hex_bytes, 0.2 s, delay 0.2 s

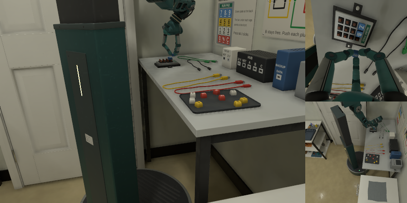R 102 192 1218, 1 100 1, 100 -1 -5, 15, tips 0 -16 152, 14 8 153, -13 8 153. Base. Camera 269, -2 36 93, 100 4 0

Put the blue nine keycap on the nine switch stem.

84E7E4845800800800FF8800800800800800800800800800800800800
